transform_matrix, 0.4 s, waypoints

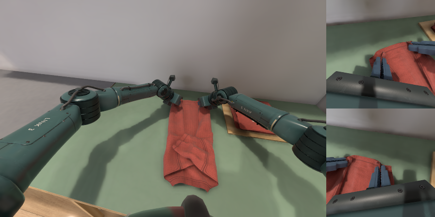R 731 -72 19, 62 36 -69, 50 -86 0, 5. L 718 53 20, 59 -38 -71, -52 -85 2, 4. Base. Head 11 39. Camera 112 17 457, 76 15 -63, 20 -98 0
right matrix: 0.599 0.503 0.623 0.731 0.352 -0.864 0.359 -0.072 0.719 0.005 -0.695 0.019; gripper: 0.005
left matrix: 0.612 -0.523 0.593 0.718 -0.362 -0.852 -0.377 0.053 0.703 0.016 -0.711 0.020; gripper: 0.004
base: 0.000 0.000 0.000
head: 0.199 0.682

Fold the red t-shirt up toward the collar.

right matrix: 0.601 0.505 0.619 0.729 0.354 -0.863 0.360 -0.070 0.716 0.003 -0.698 0.016; gripper: 0.007
left matrix: 0.613 -0.523 0.592 0.716 -0.368 -0.852 -0.371 0.051 0.699 0.009 -0.715 0.017; gripper: 0.006
